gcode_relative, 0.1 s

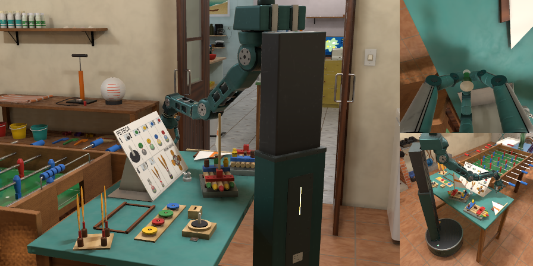R 669 51 76, 1 0 -100, -100 6 -1, 14, tips 0 -15 152, 14 8 152, -13 7 152. Base. Camera -1272 1100 668, 82 -52 -23, -54 -84 -1

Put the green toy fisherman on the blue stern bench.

G91 G1 X0.0 Y0.0 Z0.0 A0.0 B0.0 C0.0 S0.0
